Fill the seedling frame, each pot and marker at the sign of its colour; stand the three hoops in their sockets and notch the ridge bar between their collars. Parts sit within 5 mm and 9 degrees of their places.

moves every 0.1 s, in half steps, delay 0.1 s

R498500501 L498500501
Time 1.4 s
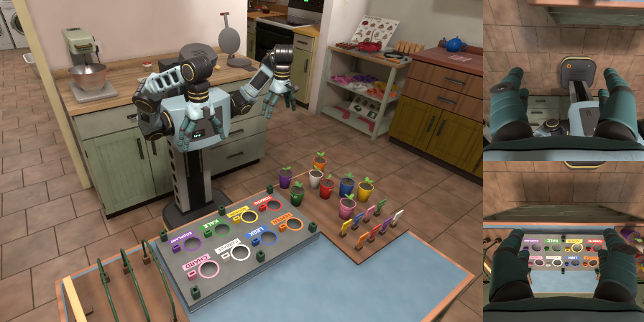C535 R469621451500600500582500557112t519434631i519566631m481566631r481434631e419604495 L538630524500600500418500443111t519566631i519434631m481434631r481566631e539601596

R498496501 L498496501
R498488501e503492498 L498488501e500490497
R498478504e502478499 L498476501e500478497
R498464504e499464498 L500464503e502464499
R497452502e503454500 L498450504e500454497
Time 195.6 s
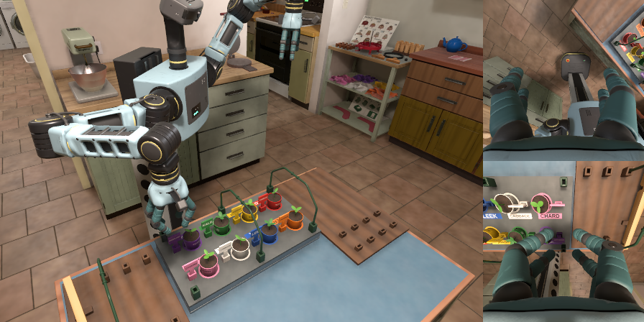C535 R458634372500600499417500444026t519479631i519521631m481522631r481479631e389591402 L545574532500600500473500404111t519566631i519434631m481434631r481566631e500545588

R382506412e464502536
R382510412e474506526
R384518414
R389526418
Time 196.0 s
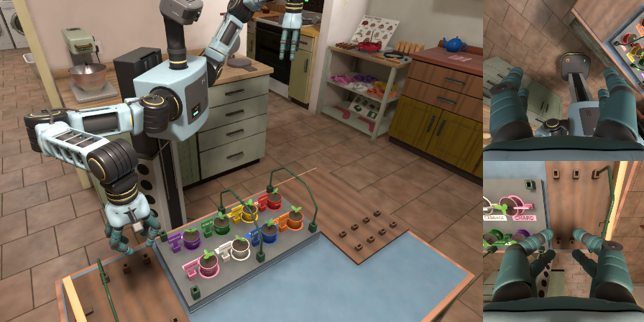C535 R437636357501600500417501444026t519479631i519521631m481522631r481479631e382592409 L545574531500600500473500404111t519566631i519434631m481434631r481566631e500545587

R406536432
R428544448
R456536470
hold
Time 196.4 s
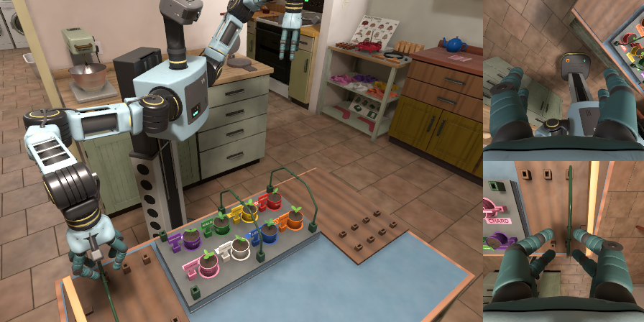C535 R424642347501600500417501444026t519479631i519521631m481522631r481479631e381592410 L545574531500600500473500404111t519566631i519434631m481434631r481566631e500545588

hold
hold
hold
hold
hold
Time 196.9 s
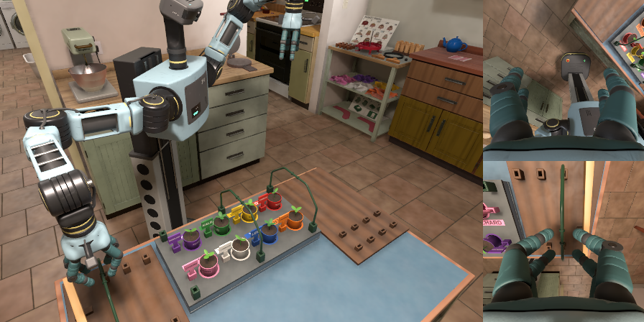C535 R424643346500600500417500444026t519479631i519521631m481522631r481479631e381592410 L545574532500600500473500404111t519566631i519434631m481434631r481566631e500545588

hold
R500496503
hold
hold
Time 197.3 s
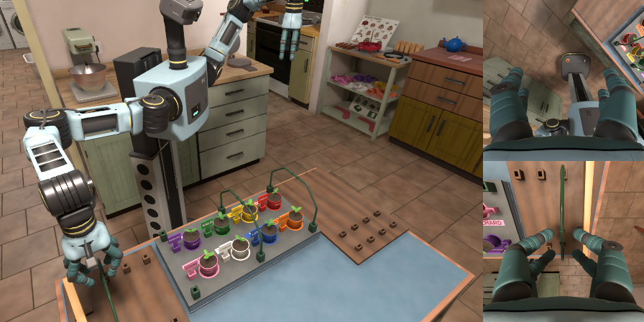C535 R424643346500600500417500444026t519479631i519521631m481522631r481479631e381592410 L545574531500600500473500404111t519566631i519434631m481434631r481566631e500545588

hold
hold
R501514504502502499500t499504500i500495500m500495500r500504500
R501526504
R501536504t500504500i500495500m500495500r500504500
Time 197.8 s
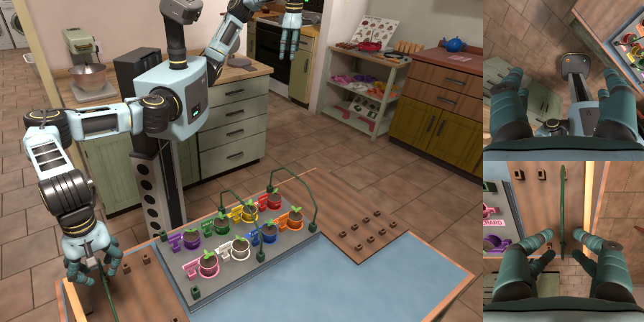C535 R424643346500600500417500444025t519479631i519521631m481521631r481479631e381592410 L545574532500600500473500404111t519566631i519434631m481434631r481566631e500545588

R498534504t500504500i500495500m500495500r500504500
R498526504t500504500i500495500m500495500r500504500
Rt500504500i500495500m500495500r500504500
R500506503t500504500i500495500m500495500r500504500
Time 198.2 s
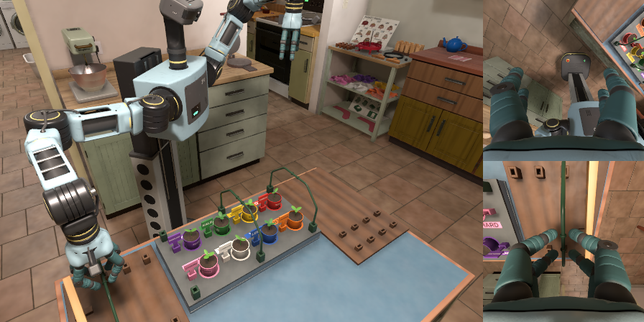C535 R424649347500600500417501445012t518485631i519514631m481514631r481485631e381593410 L545574531500600500473500404111t519566631i519434631m481434631r481566631e500545588

Rt500504500i500495500m500495500r500504500
Rt500504500i500495500m500495500r500504500
Rt500499500i500499499m500495500r500504500
Rt500502500i500497499m500497499r500502500
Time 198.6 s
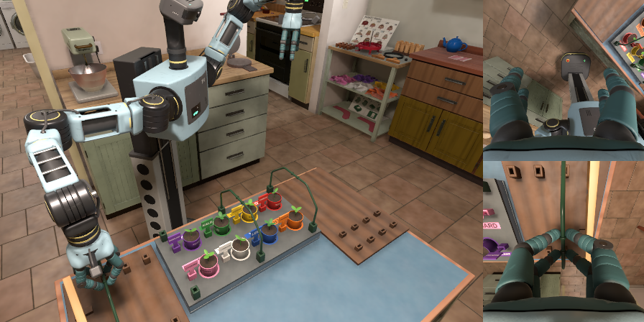C535 R424650347500600500417501445006t519488631i519510631m481509632r481489631e381593410 L545574532500600500473500404111t519566631i519434631m481434631r481566631e500545588

Rt500506498i500491496m500492496r500507497
R498494501t500509497i500487495m500489495r500511495
R498472501i500488495m500489495e500502500
R502446506i500489495m500490495e502496499
R522424524e500492503
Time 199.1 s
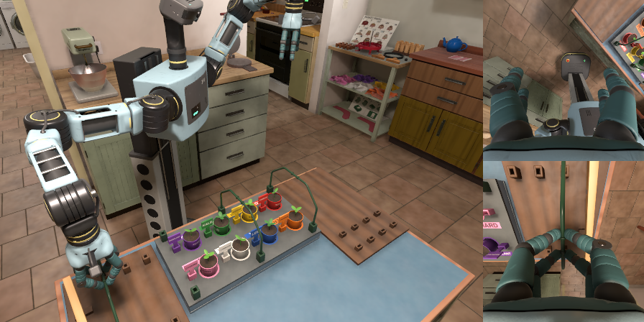C535 R424647347501600500417501445002t519490631i519508631m481508631r481490631e381593410 L545574531500600500473500404111t519566631i519434631m481434631r481566631e500546588

R546418546e501488502
R572426569t500508496i500488494m500489495r500512495e503492498
R588442584t500509496i500486494m500487494r500513494
R600458593502500499500t500510495i500485492m500486493r500515493
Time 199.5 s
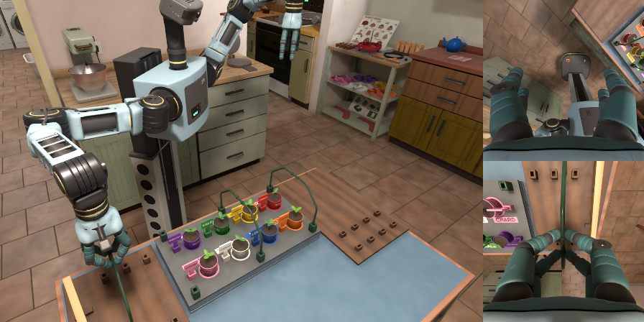C535 R433635355500600500417500445001t519490631i519508631m481508631r481490631e381591410 L545574532500600500473500404111t519566631i519434631m481434631r481566631e500546588

R602470597503500498500
R603480598
R598488595
R583502584
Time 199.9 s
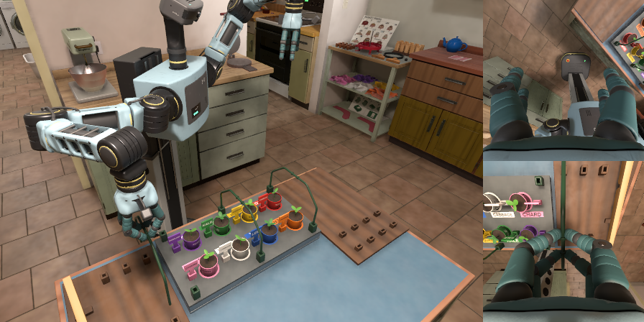C535 R447632367501600500417501445001t519491630i519508631m481508631r481490630e383591408 L545574531500600500473500404111t519566631i519434631m481434631r481566631e500545587

R564514565
R539516541
R519510523
hold
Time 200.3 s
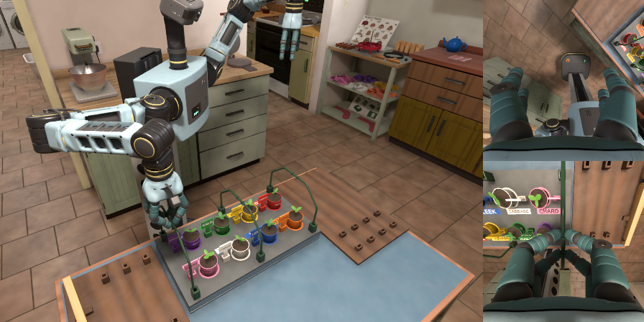C535 R457634377501600501417501445001t519491630i519508631m481508631r481490630e387590404 L545574532500600500473500404111t519566631i519434631m481434631r481566631e500545588

R501500504500500497500
hold
hold
hold
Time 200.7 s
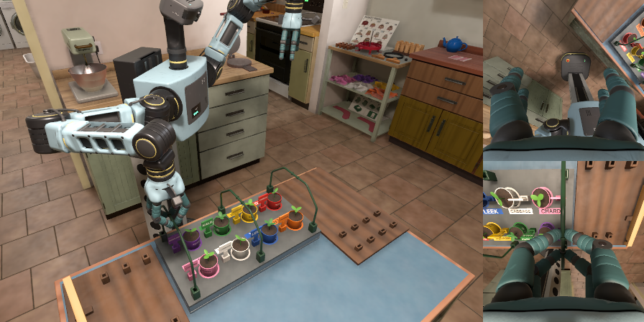C535 R458634377502600501417502445001t519491630i519508631m481508631r481490630e386590404 L545574532500600500473500404111t519566631i519434631m481434631r481566631e500545588

hold
R497502502503500498500e500506500
R496506501505500496500e496512501
R496510501e498506501
R497512502e498504501
R497512502
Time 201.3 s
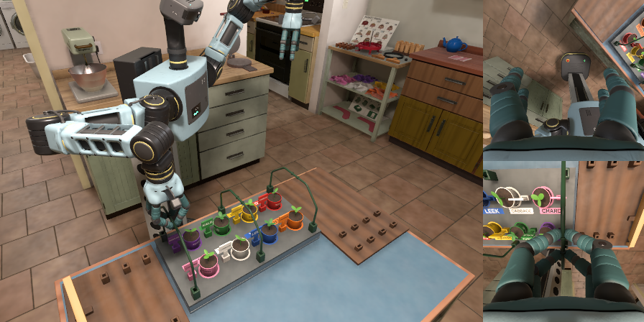C535 R457635377503600503417505445001t519491630i519508631m481508631r481490630e386591405 L545574531500600500473500404111t519566631i519434631m481434631r481566631e500545588

R498512504
R498514504
R498498501
R498494501t499507497
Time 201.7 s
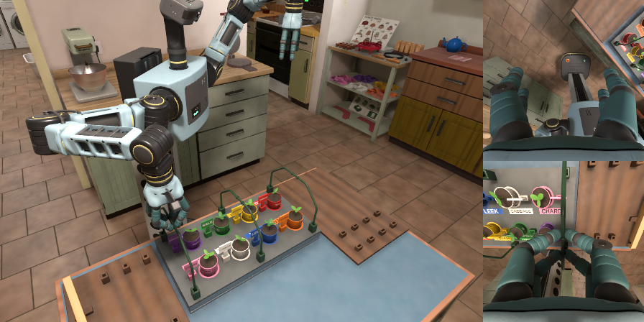C535 R457637377504600503417505445000t519492630i519507630m481507630r481491630e386591405 L545574532500600500473500404111t519566631i519434631m481434631r481566631e500546587

Rt500506498i500489495m500490495
hold
hold
Ri500488494
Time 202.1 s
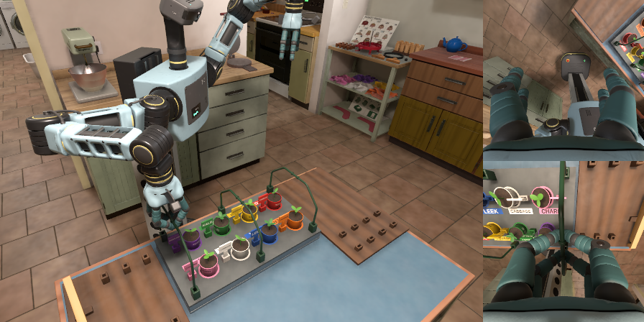C535 R457636377504600503417505445000t519494629i519503629m481503629r481495628e386591405 L545574531500600500473500404111t519566631i519434631m481434631r481566631e500546587

Rm500489495
hold
R498502504t500501502i500504502m500501503r500494503
Rm500501502
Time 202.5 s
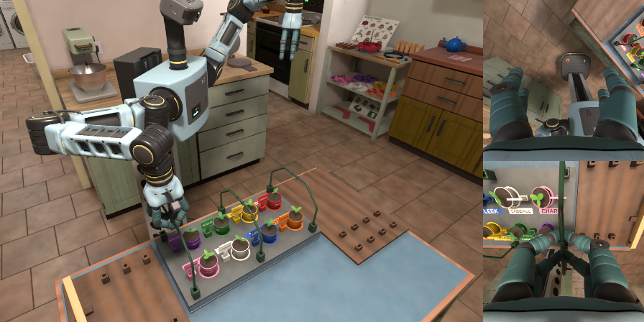C535 R457636377503600503417505445000t519494629i519503629m481503629r481495628e386591405 L545574531500600500473500404111t519566631i519434631m481434631r481566631e500546587

Rt500503501
Rt500502498i500495498m500496497r500504498
Rt500505496i500488494m500489494r500512495
R498498501t500508494i500483491m500485491r500517492
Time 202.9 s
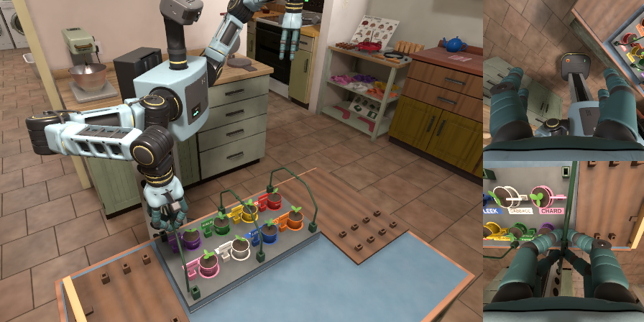C535 R457637377503600503417505445000t519494631i519507631m481504631r481490631e386591405 L545574532500600500473500404111t519566631i519434631m481434631r481566631e500546587

Rt500508496m500487493
Ri500488494m500487493
R500500503500496500500
R498504501500492500500
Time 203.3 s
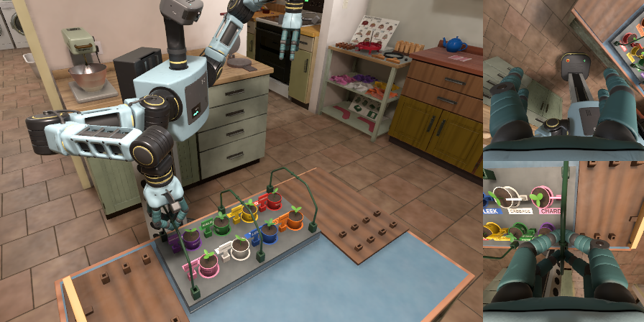C535 R457637377503600503417505445000t519495630i519503629m481503629r481493630e386591405 L545574531500600500473500404111t519566631i519434631m481434631r481566631e500546587

R498508501500490500500
R498512501
R498514501
R500514503
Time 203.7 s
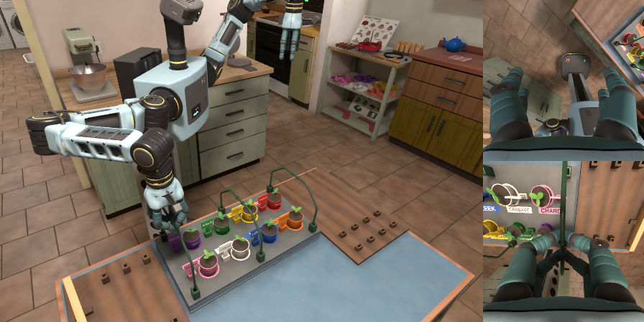C535 R457638377503600504419505442000t519495630i519503629m481503629r481493630e386591405 L545574531500600500473500404111t519566631i519434631m481434631r481566631e500546587

R498514504
R498514504
R497514502
R498514501i500487493
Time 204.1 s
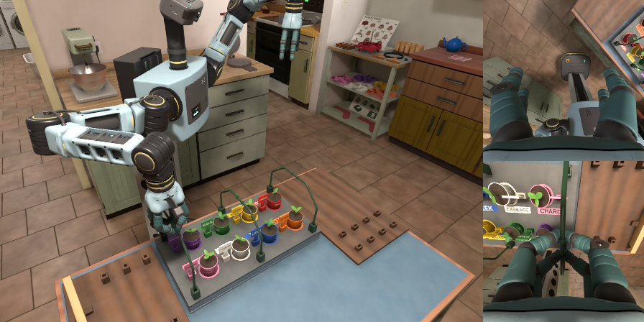C535 R457641377503600504419505441000t519494630i519504630m481503630r481492630e385591405 L545574532500600500473500404111t519566631i519434631m481434631r481566631e500546587

R498514501t499507497i500489495m500489495r500512495
R500514503
R500514503m500488494
R500514503r500513494
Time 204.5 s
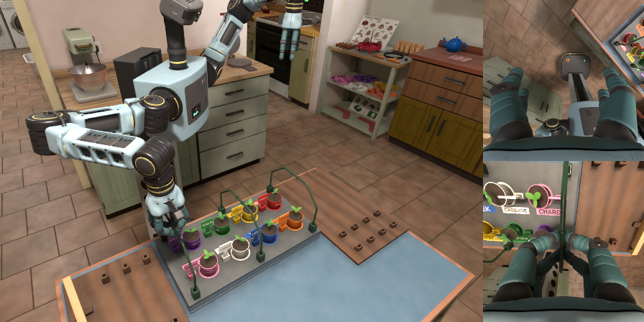C535 R457643377503600504419505441000t518495630i519502629m481504630r481492630e385591405 L545574532500600500473500404111t519566631i519434631m481434631r481566631e500546587

R498514504t500507497i500490495
R497514502t500503499i500495498m500493497r500507497
R498510501t500503499i500496498m500494497r500506497
hold
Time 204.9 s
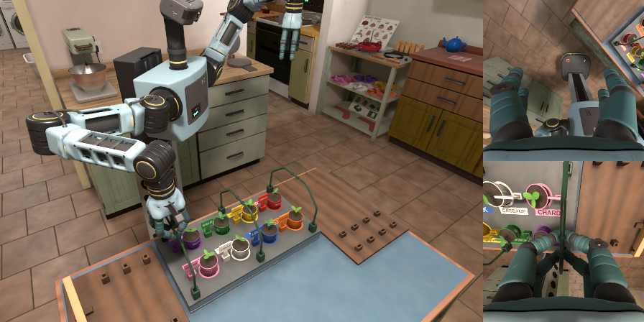C535 R457646377503600504419505441000t518494630i519503630m481504630r481492631e385591405 L545574532500600500473500404111t519566631i519434631m481434631r481566631e500546587

hold
Ri500493497m500493497r500508497
Rt500506497i500491496m500491496r500509496
Rt500507497i500489495m500489495r500511495
Rt500508496i500487494m500488494r500513494
Rt500509495i500486493m500487493r500514493
Rm500486493r500515493
Rt500503498i500493496m500494496r500508496
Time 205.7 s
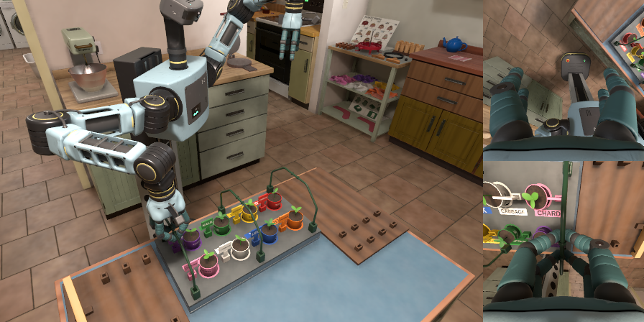C535 R457647377503600504419505441000t518494630i519505630m481503630r481492630e385591405 L545574532500600500473500404111t519566631i519434631m481434631r481566631e500546587

Rt500489500i500511500m500512500r500492500
Rt500479501i500524501m500525501r500480501
Rt500479501i500525501m500525501r500478501
Rr500484501
Ri500508500r500492500
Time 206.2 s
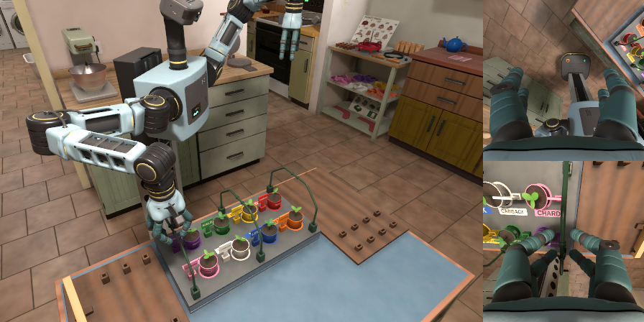C535 R457647377503600504419505441035t518474631i519525631m481525631r481475631e385591405 L545574532500600500473500404111t519566631i519434631m481434631r481566631e500546587

Rm500503500
Rr500499500
hold
Rt500501500
R500496503
hold
R500492503
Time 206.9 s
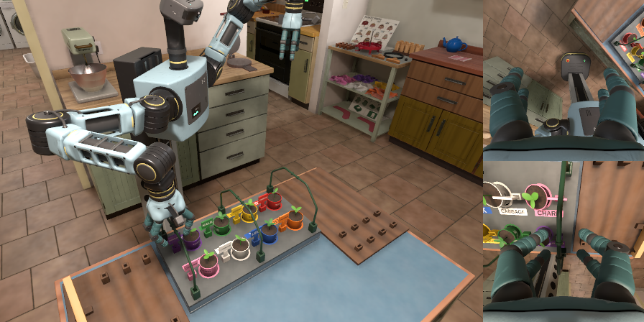C535 R457646377503600504419505441042t518471631i519529631m481530631r481470631e385591405 L545574532500600500473500404111t519566631i519434631m481434631r481566631e500546587

R498488501
R497468502
R496448498
R480442475
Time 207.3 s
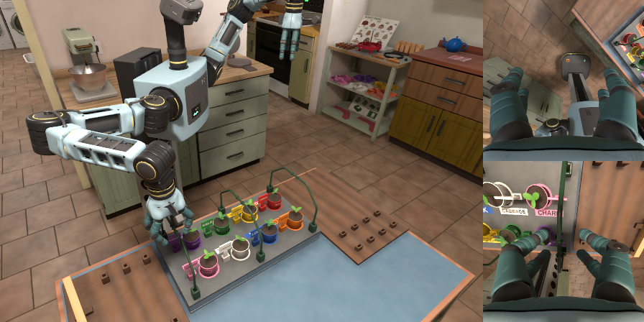C535 R457645377503600504419505441042t518471631i519529631m481530631r481470631e385591405 L545574531500600500473500404111t519566631i519434631m481434631r481566631e500546587

R459450443
R438482414498498501500
R425514396e497504502
R419542388497496502500e500510497
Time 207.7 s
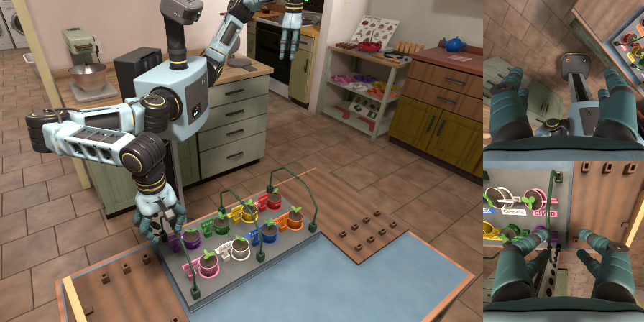C535 R453637370503600504419505441042t518471631i519529631m481530631r481470631e385590406 L545574532500600500473500404111t519566631i519434631m481434631r481566631e500546587

R415556386
R416566388495496504500
R418570389495496504500
R419576391494496505500
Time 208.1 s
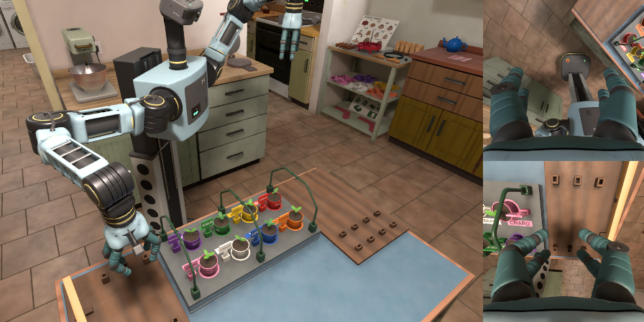C535 R439646350503600504421504439042t518471631i519529631m481530631r481470631e386592404 L545574531500600500473500404111t519566631i519434631m481434631r481566631e500546587

R420578393
R421584394494496505500e540530464
R426588401
R439588418
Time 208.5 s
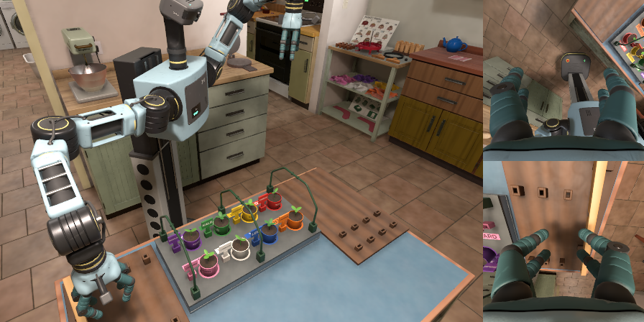C535 R427659333501600502422503438042t518471631i519529631m481530631r481470631e393596398 L545574532500600500473500404111t519566631i519434631m481434631r481566631e500546588

R454584440494498502500
R471560464
R484534482
hold
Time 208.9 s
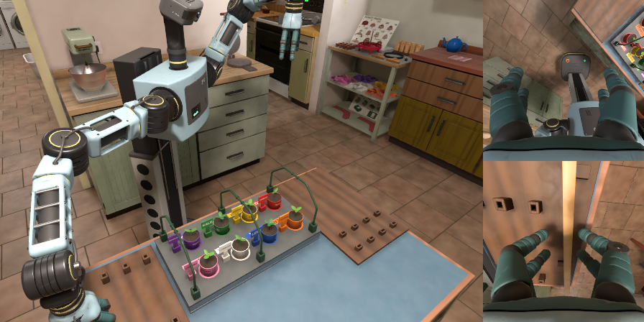C535 R420670324501600501422501437042t518471631i519529631m481530631r481470631e398599395 L545574531500600500473500404111t519566631i519434631m481434631r481566631e500546588

hold
hold
hold
R500514503t500505500i500495500m500495500r500506500
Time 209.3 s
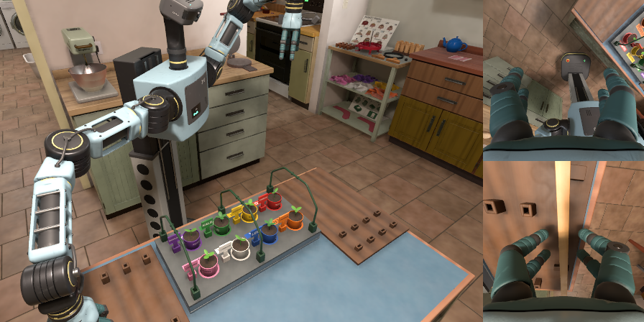C535 R420672323500600500422500437042t518471631i519529631m481530631r481470631e399599394 L545574532500600500473500404111t519566631i519434631m481434631r481566631e500546588

R500530503
R500542503t500505500i500495500m500495500r500506500
R500542503t500505500i500494500m500495500r500506500
R500532503t500505500i500494500m500495500r500506500
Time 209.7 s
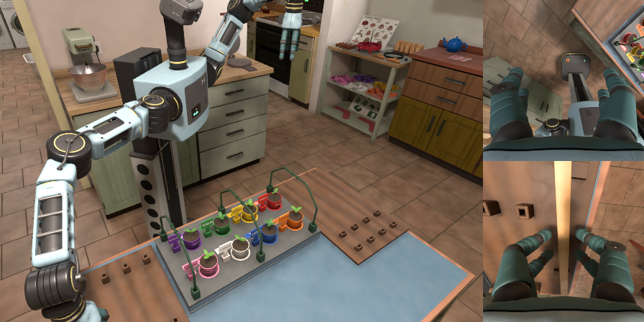C535 R420677323500600500422500437031t518477631i519524631m481524631r481477631e400600393 L545574532500600500473500404111t519566631i519434631m481434631r481566631e500546588

R497520502t500505500i500494500m500495500r500506500
R498510501t500506500i500494500m500495500r500506500
Rt500505500i500494500m500495500r500506500
R500500503t500506500i500494500m500495500r500506500
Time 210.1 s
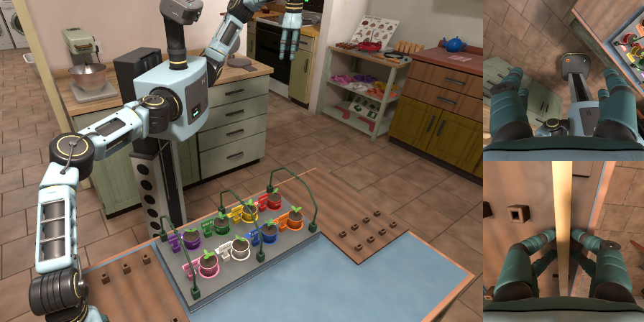C535 R420680322500600500422500437019t518483631i519518631m481519631r481483631e401601393 L545574532500600500473500404111t519566631i519434631m481434631r481566631e500546588

Rt500503500i500499500m500495500r500506500
Ri500497499m500499499r500502499
Rt500509496i500485494m500487495r500513494
R500494503t500516492i500473487m500475488r500524487
R500470503t500521489i500467481m500468483r500531482
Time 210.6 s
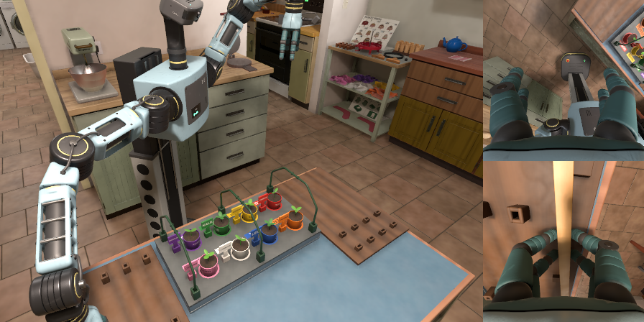C535 R420680323500600500422500437013t518487631i519516631m481516631r481487631e401601393 L545574531500600500473500404111t519566631i519434631m481434631r481566631e500546588

R501438504501502502500
R503400508501510502500
R508374514500522500500e471476518
R519360523500534500500e471474521
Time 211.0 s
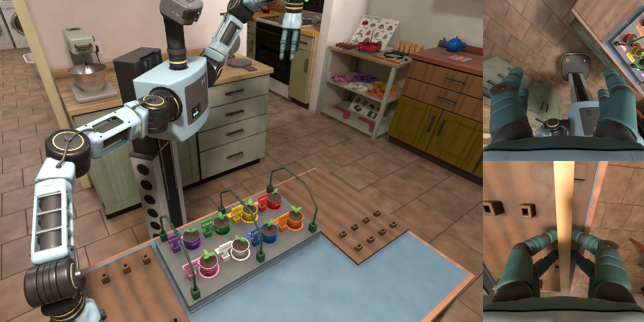C535 R420671323500600500421500439012t518487630i519516631m481516631r481487631e399599394 L545574531500600500473500404111t519566631i519434631m481434631r481566631e500546588

R531356537500542500500e472472520
R545364552500546500500e472474523
R560376565500550500500e477476519
R571394577500552500500e480480517
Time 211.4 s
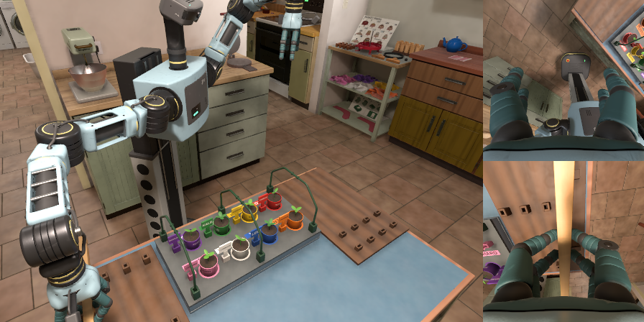C535 R427647329500600500408500460012t518487630i519516631m481516631r481487631e393594399 L545574531500600500473500404111t519566631i519434631m481434631r481566631e500546588

R579412586500554500500e487484512
R584430592501554502500e491488509
R589448596503554500500
R591462599502554499500
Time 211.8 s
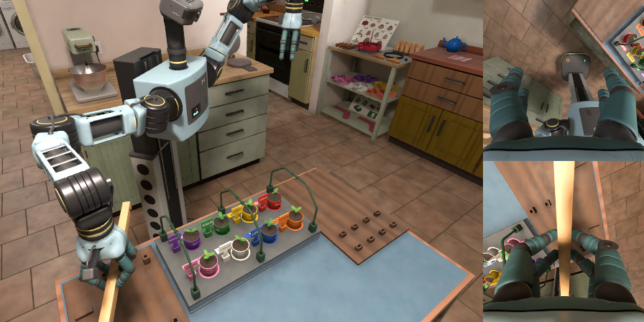C535 R439635343499600499401499488012t518487630i519516631m481516631r481487631e391591401 L545574532500600500473500404111t519566631i519434631m481434631r481566631e500546588

R593472601502554499500
R593478601502554499500
R593480601502554499500
R593482601502554499500e526510478
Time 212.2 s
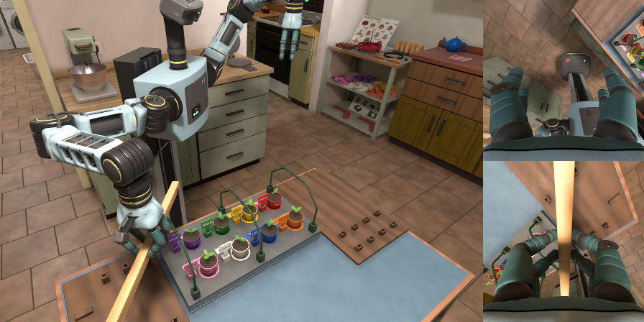C535 R452631356499600499401499513012t518487630i519516631m481516631r481487631e391590400 L545574532500600500473500404111t519566631i519434631m481434631r481566631e500546588

R594484603502554499500
R595484604502554499500
R598484605502554499500
R600486608502554499500
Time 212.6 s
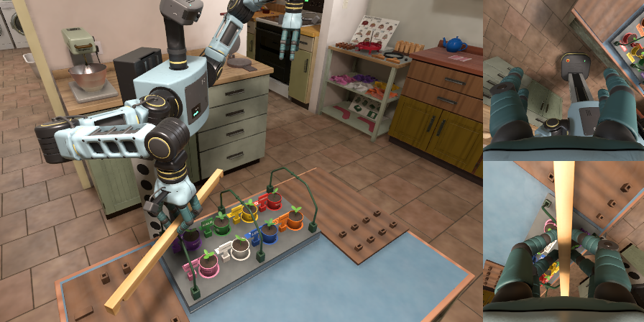C535 R467629371499600499409500541012t518487630i519516631m481516631r481487631e396591397 L545574531500600500473500404111t519566631i519434631m481434631r481566631e500546587

R601488609502554499500
R604494613503554498500
R605500614503552498500
R604512613502548499500
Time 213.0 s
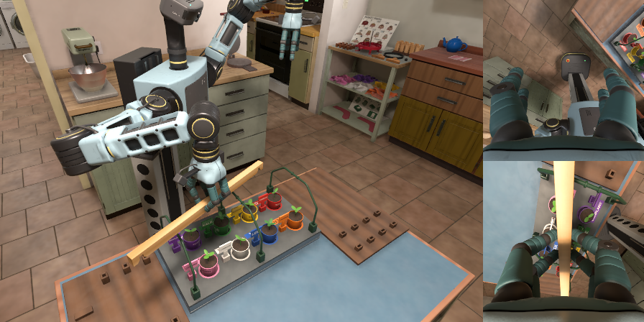C535 R483627387499600500424500565012t518487630i519516631m481516631r481487631e408594390 L545574532500600500473500404111t519566631i519434631m481434631r481566631e499546587

R597526607502544499500
R578544587502536499500
R552552561502526499500
R526542536
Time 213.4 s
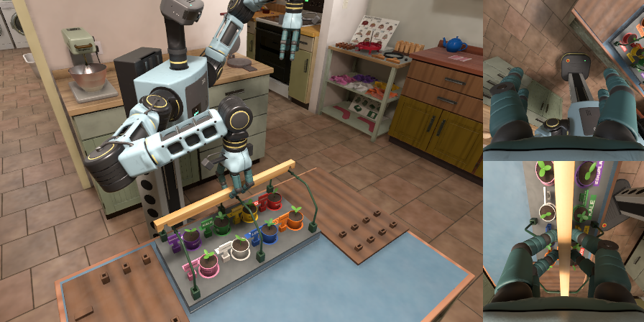C535 R499633403499600500443499582012t518487630i519516631m481516631r481487631e429603385 L545574532500600500473500404111t519566631i519434631m481434631r481566631e499546588

R510524517
hold
hold
Rt500519491m500469482
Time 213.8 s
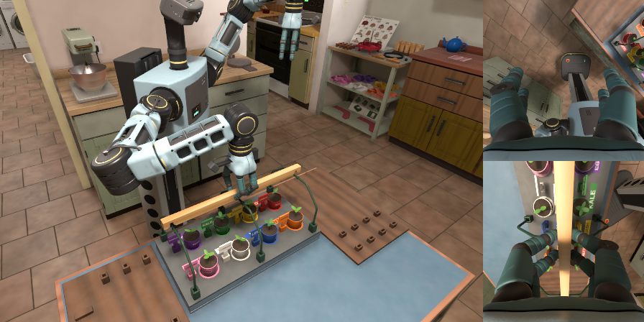C535 R500636405500600501445499583012t518487630i519516631m481516631r481487631e430604385 L545574532500600500473500404111t519566631i519434631m481434631r481566631e499546588

hold
hold
R502502503502500499500
R505506504
R505510504503500500500
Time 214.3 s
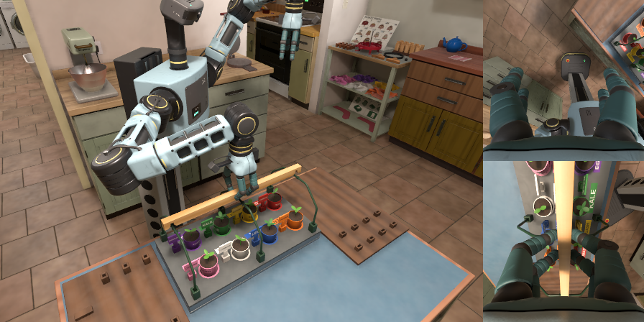C535 R500636405500600501445499583012t518487630i519516631m481516631r481487631e430604385 L545574532500600500473500404111t519566631i519434631m481434631r481566631e499546588

R502512503
R500512503
R498514504
R497514502
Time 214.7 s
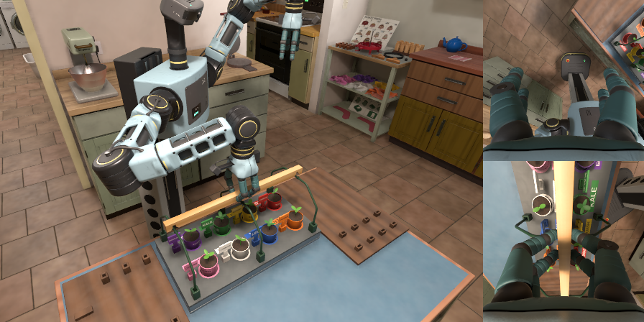C535 R501638405499600502445498583012t518487630i519516631m481516631r481487631e430604385 L545574532500600500473500404111t519566631i519434631m481434631r481566631e499546588

R497514502
R498512501
R497512500
R496512501
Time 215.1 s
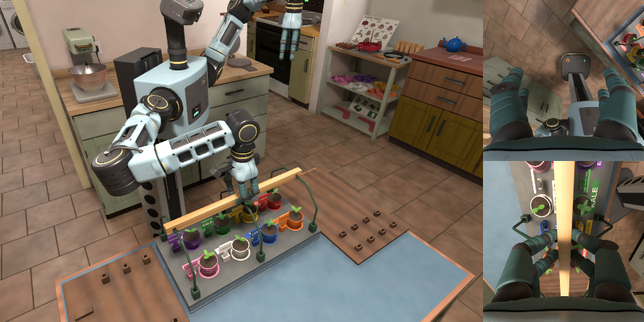C535 R501641405500600502445498583012t518487630i519516631m481516631r481487631e430604385 L545574532500600500473500404111t519566631i519434631m481434631r481566631e499546588

R494512499
hold
hold
hold
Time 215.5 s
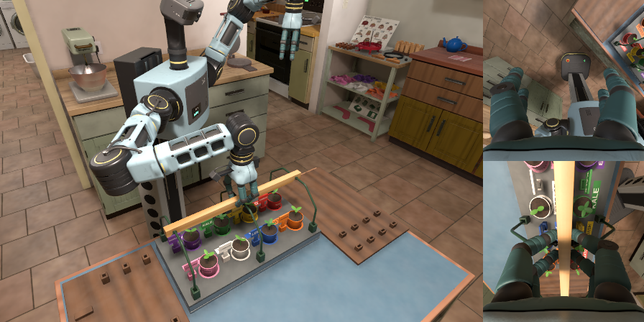C535 R501643405500600502445498583012t518487630i519515631m481516631r481487631e428604385 L545574532500600500473500404111t519566631i519434631m481434631r481566631e499546588

hold
Rt500510496i500481492m500482492r500517493
Rt500501500i500498500m500498500r500502500
Rt500498500i500502500m500502500r500498500
Rt500496500i500504500m500504500r500496500
Rt500492499i500507499m500507499r500492499
Rt500492500i500507499m500508499r500491499
